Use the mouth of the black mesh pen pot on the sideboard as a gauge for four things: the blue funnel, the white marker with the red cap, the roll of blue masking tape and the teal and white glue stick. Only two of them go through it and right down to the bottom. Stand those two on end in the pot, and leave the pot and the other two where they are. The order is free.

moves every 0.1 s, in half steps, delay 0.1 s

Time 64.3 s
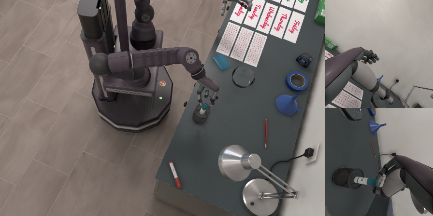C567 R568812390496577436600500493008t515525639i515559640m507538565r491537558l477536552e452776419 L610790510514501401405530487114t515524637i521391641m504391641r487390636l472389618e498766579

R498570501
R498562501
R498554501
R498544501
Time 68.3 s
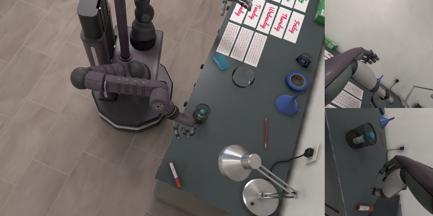C567 R541828351510583445598500518013t515521639i515564641m507535580r491533570l478532562e428798410 L610790510514501401405530487114t515524637i521391641m504391641r487390636l472389618e498766579

R435546399508478502500e480576447
R444550410508480502500e488572449
R458546427505482501500
R472540447504486502500
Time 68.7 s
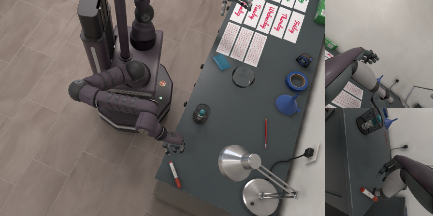C567 R533835337515586450596500528013t515521639i515564641m507535580r491533570l478532562e425808403 L610790510514501401405530487114t515524637i521391641m504391641r487390636l472389618e498766579

R485532467
R492520484501496502500
R496512493
R499504498
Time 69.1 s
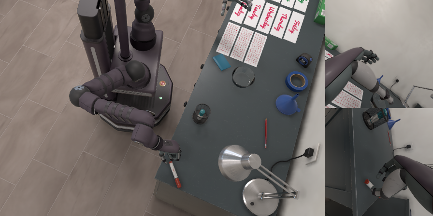C567 R530840331517586453594500533013t515521639i515564641m507535580r491533570l478532562e425813399 L610790510514501401405530487114t515524637i521391641m504391641r487390636l472389618e498766579

hold
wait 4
R502498503
hold
hold
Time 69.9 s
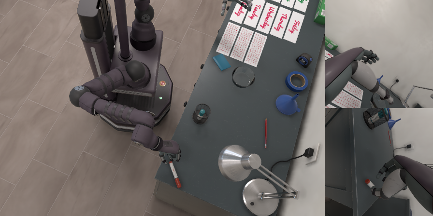C567 R530841331516586452594500533013t515521639i515564641m507535580r491533570l478532562e425814399 L610790510514501401405530487114t515524637i521391641m504391641r487390636l472389618e498766579

hold
R501508497
R503520493
R504530491
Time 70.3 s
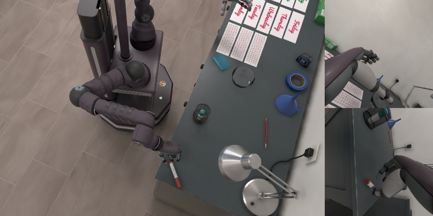C567 R530841331516586452594501533013t515521639i515564641m507535580r491533570l478532562e425814399 L610790510514501401405530487114t515524637i521391641m504391641r487390636l472389618e498766579

R505534490
R504530491
R502526492
R501518495
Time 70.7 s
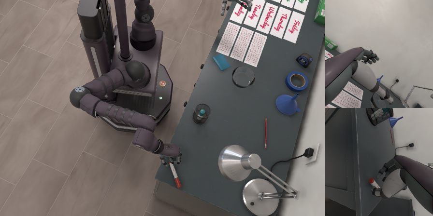C567 R531847329516586453594501533013t515521639i515564641m507535580r491533570l478532562e426815398 L610790510514501401405530487114t515524637i521391641m504391641r487390636l472389618e498766579

R501512497
hold
hold
hold
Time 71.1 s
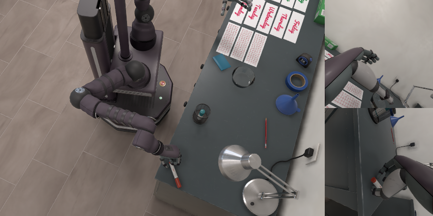C567 R531849328516586452594501533013t515521639i515564641m507535580r491533570l478532562e426815397 L610790510514501401405530487114t515524637i521391641m504391641r487390636l472389618e498766579

Rt500505500i500495500
hold
Ri500495500
Rt500504500i500495500
Ri500495500
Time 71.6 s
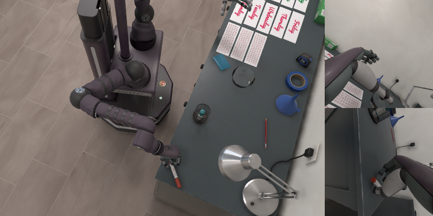C567 R531849328516586452594500533005t515526639i515557641m507535580r491533570l478532562e425815397 L610790510514501401405530487114t515524637i521391641m504391641r487390636l472389618e498766579

Rt500504500i500495500
Rt500501500i500498499
Rt501507498i501492496m500500498r500500499l500500499
Rt501514496i502486494m500500496r500500496l500500497
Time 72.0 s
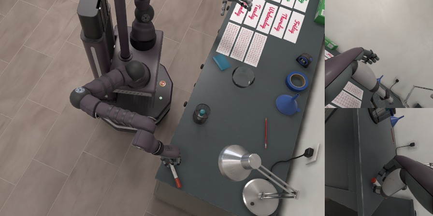C567 R531849328516586452594500533002t515528640i515555640m507535579r491533569l478532562e425815397 L610790510514501401405530487114t515524637i521391641m504391641r487390636l472389618e498766579

Rt501518495i502483493m500500496
Rt501517495m500500496r500500496l500501497
Rt501518495i502483493m500500496r500501496l500501497
Rm500500496l500501497
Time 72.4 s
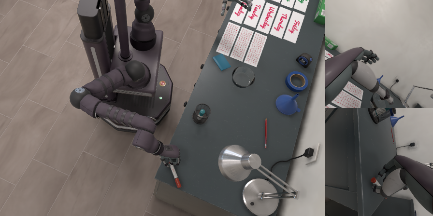C567 R531849328516586452594500533001t515529639i515554640m507535574r491533565l478532558e425815397 L610790510514501401405530487114t515524637i521391641m504391641r487390636l472389618e498766579

Rm500500496r500501497l500501497
Rm500500496r500501497l500501497
hold
Rm500501497r500501497l500501498
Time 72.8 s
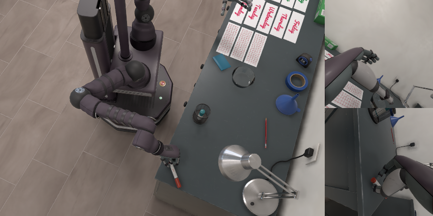C567 R531849328516586452594500533001t515529639i515554640m507535569r491534560l478534554e425815397 L610790510514501401405530487114t515524637i521391641m504391641r487390636l472389618e498766579

R501492502
R501482502m500501498r500502498l499501498
R501466502502502499500e504500495
R501448502505504497500e507494496
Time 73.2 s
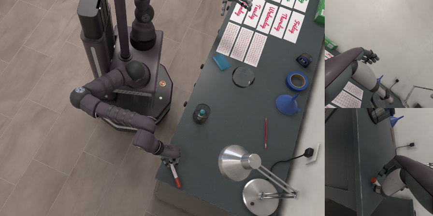C567 R531847329516587453594500533001t515529639i515554640m507536566r491536557l477535552e426815397 L610790510514501401405530487114t515524637i521391641m504391641r487390636l472389618e498766579

R502434503512508493500
R504424507520514490500
R507420512528522488500
R510420517534526487500
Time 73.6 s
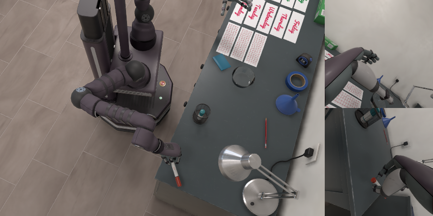C567 R532836330517590460596493526001t515529639i515554640m507536566r491537557l477535552e428812397 L610790510514501401405530487114t515524637i521391641m504391641r487390636l472389618e498766579

R512422521536526486500
R514424524536526483500e519470505
R518428526536528483500e516474507
R520430533536528483500
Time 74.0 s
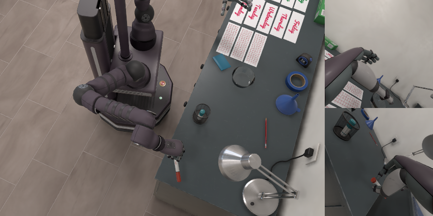C567 R534824334521595476598480508001t515529639i515554640m507536566r491537557l477535552e431806398 L610790510514501401405530487114t515524637i521391641m504391641r487390636l472389618e498766579

R523434538537528484500
R523438542537528484500
R524444544537528484500
R526448547536526483500
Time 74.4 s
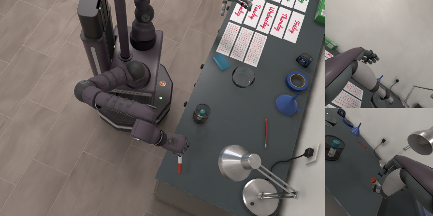C567 R539813341527596493595472487001t515529639i515554640m507536566r491537557l477535552e433801401 L610790510514501401405530487114t515524637i521391641m504391641r487390636l472389618e498766579

R527452549536526483500
R529454552536526483500
R530458554537528484500
R532462558537528484500
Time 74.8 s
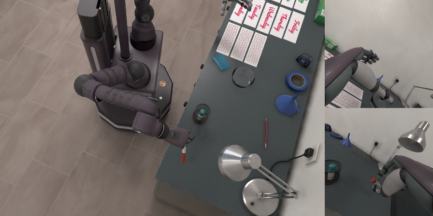C567 R543806349535593507590468469001t515529639i515554640m507536566r491537557l477535552e433797405 L610790510514501401405530487114t515524637i521391641m504391641r487390636l472389618e498766579

R533466559537528484500e494476536
R533470559536526483500e492478540
R532474560536526483500e491476543
R533478562536526483500e492474549
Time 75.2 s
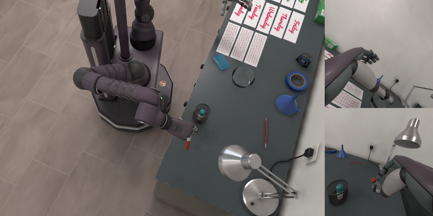C567 R550800360547586521579470446001t515529639i515554640m507536566r491537557l477535552e432791413 L610790510514501401405530487114t515524637i521391641m504391641r487390636l472389618e498766579

R534480564537528484500e494472552
R535484565537528484500
R535486565537528484500
R535490565537528484500
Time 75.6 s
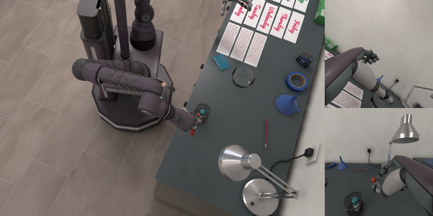C567 R556797371559575530566477429001t515529639i515554640m507536566r491537557l477535552e432787422 L610790510514501401405530487114t515524637i521391641m504391641r487390636l472389618e498766579

R536494567536526483500
R536498567536526483500
R534502568536526483500
R534506568537526484500
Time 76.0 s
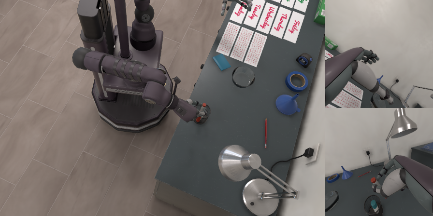C567 R562795381569564534554486417001t515529639i515554640m507536566r491537557l477535552e432783430 L610790510514501401405530487114t515524637i521391641m504391641r487390636l472389618e498766579

R531510563534524487500
R528512553526520489500
R520510537516514492500
R513506525510506497500
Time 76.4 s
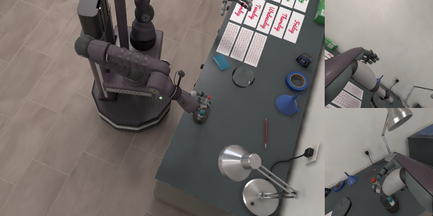C567 R568797392579552534541499409001t515529639i515554640m507536566r491537557l477535552e435777444 L610790510514501401405530487114t515524637i521391641m504391641r487390636l472389618e498766579

R506504513
R501502506502500499500
hold
hold
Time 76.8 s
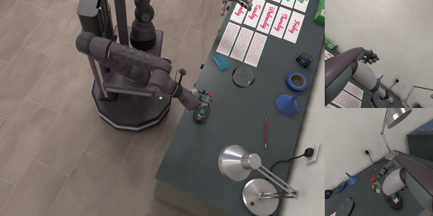C567 R569797394579550535540500408001t515529639i515554640m507536566r491537557l477535552e435777446 L610790510514501401405530487114t515524637i521391641m504391641r487390636l472389618e498766579

R500498500
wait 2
R499502498
R499506498
R499512498499500498500
R500520500
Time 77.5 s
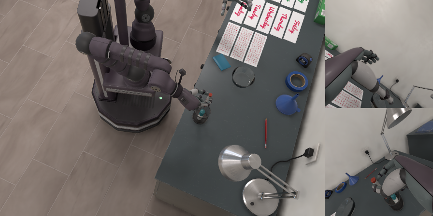C567 R569798393579550535540500408001t515529639i515554640m507536566r491537557l477535552e435777445 L610790510514501401405530487114t515524637i521391641m504391641r487390636l472389618e498766579

R497532499
R497544499
R497560499
R500570500
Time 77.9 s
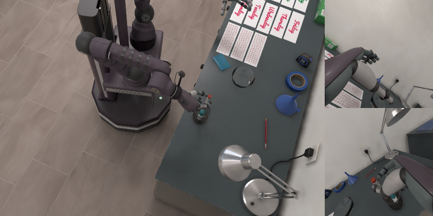C567 R569803393580550534540499408001t515529639i515554640m507536566r491537557l477535552e435777446 L610790510514501401405530487114t515524637i521391641m504391641r487390636l472389618e498766579

R501574502
R500572500t501518494i503484493m500501499l500501500
R498562501
R498554501
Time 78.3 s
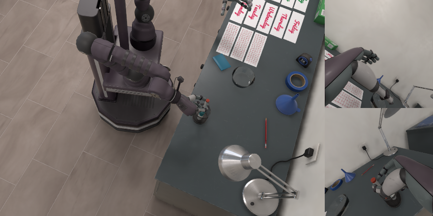C567 R569815393580550534540499408001t515529639i516554640m507537565r491537557l477536552e436776445 L610790510514501401405530487114t515524637i521391641m504391641r487390636l472389618e498766579

R498542501
R500534500
R500522500
R500514500
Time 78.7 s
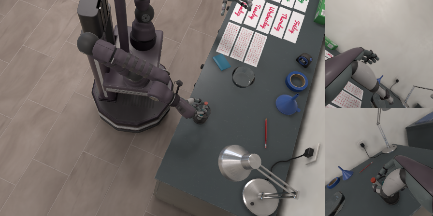C567 R569823393580550534540499408001t515529639i517554640m507537565r491537557l477536552e437776444 L610790510514501401405530487114t515524637i521391641m504391641r487390636l472389618e498766579

hold
hold
hold
Rt501509498i500492497
Rt499500500i500499500
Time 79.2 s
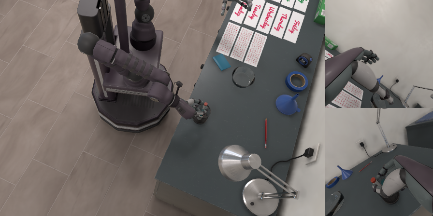C567 R569824393580550534540499408001t515529639i517554640m507537565r491537557l477536552e438776444 L610790510514501401405530487114t515524637i521391641m504391641r487390636l472389618e498766579

Rt500498500i500502500
Rt500496500i501504500
Rt500492500i500509500m500499504r500498503l500499503
Rt500492500i499508500m500499507r500498506l500498505
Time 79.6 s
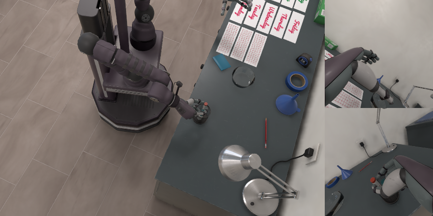C567 R569824393580550534540499408007t515526639i517558641m507537565r491537557l477536552e438776444 L610790510514501401405530487114t515524637i521391641m504391641r487390636l472389618e498766579

Rt500495500m500499507r500498506l500498505
Ri499501500m499500508r500499507l501499505
R496494498i499500500m499499507r500498506l501498505
R491486496m500499505r500498505l501498504
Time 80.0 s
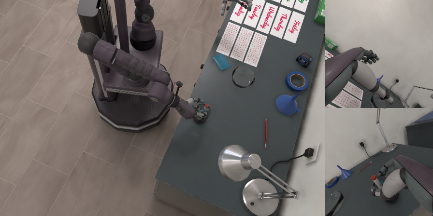C567 R569824393580550534540499408016t515519639i516565641m507536574r491534565l477534558e438776444 L610790510514501401405530487114t515524637i521391641m504391641r487390636l472389618e498766579

R478474495m500499503l500499503
R465460496
R449448500l500500501
R432438508e424558520
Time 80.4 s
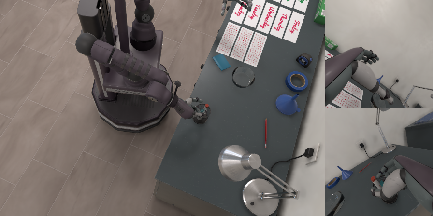C567 R565820393580550534540499408015t515519639i515564641m506535580r491532570l478532563e432779446 L610790510514501401405530487114t515524637i521391641m504391641r487390636l472389618e498766579

R421436517e419568528
R420440522
R432450522
R447462520
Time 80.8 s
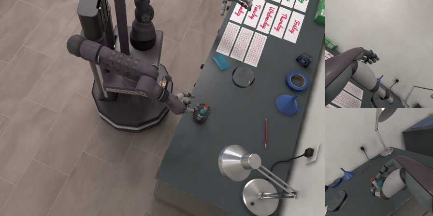C567 R553809395580550534540499408015t515519639i515564641m506535580r491532570l478532563e419790451 L610790510514501401405530487114t515524637i521391641m504391641r487390636l472389618e498766579

R464476514500498500500
R480486510
R490492503
R497496502
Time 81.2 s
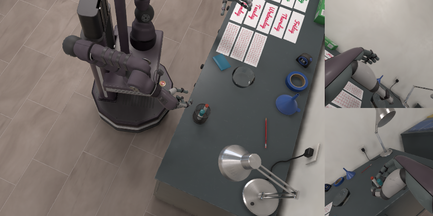C567 R547806398580550534540499408015t515519639i515564641m506535580r491532570l478532563e416794453 L610790510514501401405530487114t515524637i521391641m504391641r487390636l472389618e498766579

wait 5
R499500498
hold
hold
R500500500
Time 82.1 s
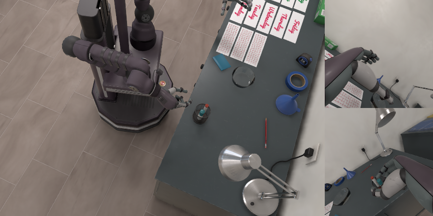C567 R547805398580550535540499408015t515519639i515564641m506535580r491532570l478532563e416794453 L610790510514501401405530487114t515524637i521391641m504391641r487390636l472389618e498766579

hold
hold
hold
hold
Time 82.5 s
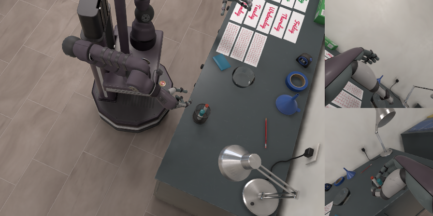C567 R547805398580550535540499408015t515519639i515564641m506535580r491532570l478532563e416794453 L610790510514501401405530487114t515524637i521391641m504391641r487390636l472389618e498766579

hold
hold
hold
hold
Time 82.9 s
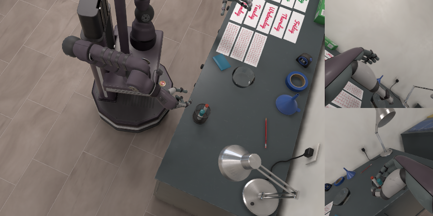C567 R547805398580550535540499408015t515519639i515564641m506535580r491532570l478532563e416794453 L610790510514501401405530487114t515524637i521391641m504391641r487390636l472389618e498766579

done
